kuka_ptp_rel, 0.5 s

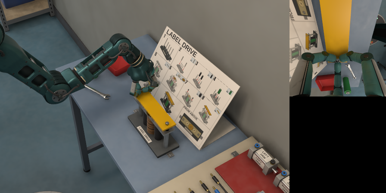R joints 2 21 91 -21 -79 -150, 547 -55 154, -1 0 -100, -82 57 1, 11, tips 0 -14 137, 11 7 137, -12 7 137. Torso joints 839. Base. Camera -37 -922 1263, 39 56 -74, 82 -57 1

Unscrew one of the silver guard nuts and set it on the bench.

PTP_REL {A1 -3.06, A2 6.85, A3 -9.24, A4 -16.42, A5 -18.31, A6 34.13}
GRIP(9.2)
SET_thumb({thumb_x 0.0, thumb_y -0.3, thumb_z 1.0})
SET_index({index_x 0.6, index_y -0.4, index_z -0.3})
SET_middle({middle_x -1.6, middle_y 0.2, middle_z 0.3})
